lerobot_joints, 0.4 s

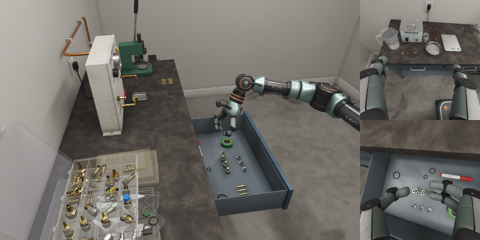R joints 8 88 75 -71 76 -118, 499 -605 196, 44 28 -86, 24 -95 -18, 34, tips 0 -27 130, 12 24 131, -12 24 131. L joints 42 106 87 -70 83 -93, 441 574 517, 76 -6 -65, -5 -100 4, 126, tips 0 75 145, 12 -74 147, -12 -74 147. Torso joints 538. Camera 774 251 921, -9 -80 -59, -99 13 -3
{"right_j1.pos": 7.8, "right_j2.pos": 88.0, "right_j3.pos": 74.7, "right_j4.pos": -70.8, "right_j5.pos": 75.9, "right_j6.pos": -118.2, "right_grip.pos": 27, "right_thumb_x.pos": 0.0, "right_thumb_y.pos": -27.2, "right_thumb_z.pos": 130.2, "right_index_x.pos": 11.5, "right_index_y.pos": 23.8, "right_index_z.pos": 130.6, "right_middle_x.pos": -11.5, "right_middle_y.pos": 23.8, "right_middle_z.pos": 130.6, "left_j1.pos": 41.6, "left_j2.pos": 105.7, "left_j3.pos": 87.4, "left_j4.pos": -70.4, "left_j5.pos": 83.2, "left_j6.pos": -93.4, "left_grip.pos": 100, "left_thumb_x.pos": 0.0, "left_thumb_y.pos": 75.2, "left_thumb_z.pos": 145.4, "left_index_x.pos": 11.5, "left_index_y.pos": -74.1, "left_index_z.pos": 146.5, "left_middle_x.pos": -11.5, "left_middle_y.pos": -74.1, "left_middle_z.pos": 146.5, "t1.pos": 538.0}

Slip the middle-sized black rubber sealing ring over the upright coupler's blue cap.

{"right_j1.pos": 9.4, "right_j2.pos": 74.9, "right_j3.pos": 61.0, "right_j4.pos": -72.7, "right_j5.pos": 71.2, "right_j6.pos": -145.6, "right_grip.pos": 28, "right_thumb_x.pos": 0.0, "right_thumb_y.pos": -26.3, "right_thumb_z.pos": 129.1, "right_index_x.pos": 11.5, "right_index_y.pos": 25.6, "right_index_z.pos": 131.5, "right_middle_x.pos": -11.5, "right_middle_y.pos": 25.6, "right_middle_z.pos": 131.5, "left_j1.pos": 41.4, "left_j2.pos": 105.9, "left_j3.pos": 87.3, "left_j4.pos": -70.1, "left_j5.pos": 83.0, "left_j6.pos": -93.5, "left_grip.pos": 100, "left_thumb_x.pos": 0.0, "left_thumb_y.pos": 75.2, "left_thumb_z.pos": 145.4, "left_index_x.pos": 11.5, "left_index_y.pos": -74.1, "left_index_z.pos": 146.5, "left_middle_x.pos": -11.5, "left_middle_y.pos": -74.1, "left_middle_z.pos": 146.5, "t1.pos": 537.5}
